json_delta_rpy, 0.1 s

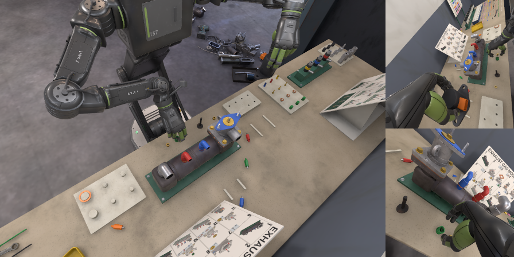R 396 -135 63, -1 -1 -100, 100 0 -1, 35, tips 15 22 124, 24 72 125, 6 72 125, -10 41 66, -22 39 60. L 462 225 333, 0 1 -100, -71 70 0, 45, tips 16 -15 124, 23 -75 125, 6 -75 125, -10 -43 56, -22 -42 51. Base. Camera 769 -378 821, -40 35 -85, 58 81 6

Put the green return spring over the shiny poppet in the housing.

{"right": {"position": {"x": -0.3, "y": 0.5, "z": -0.3}}, "left": {"grip": 0.31}}
